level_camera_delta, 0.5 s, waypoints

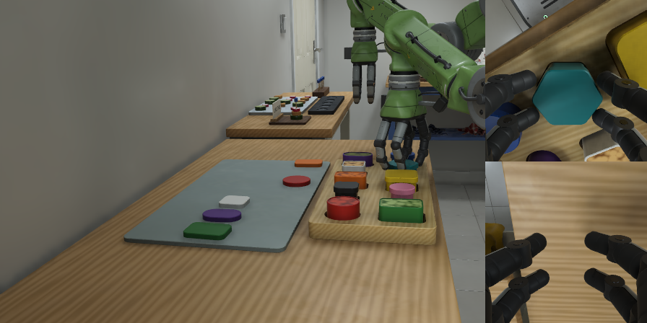R 320 203 1473, 0 100 0, -27 0 -96, 31, tips 18 -24 147, 18 24 146, -18 24 146, -18 -24 146. L 311 284 1074, 0 100 0, -73 0 -68, 50, tips 19 33 145, 18 -33 146, -18 -32 145, -18 33 146. Base. Camera 342, -1 24 97, 100 5 0

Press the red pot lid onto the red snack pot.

R500500500500500500499t500500500i500500500m500500500r500500500 L450450510500488500528t499514501i500486501m500485501r500514501 B500500500
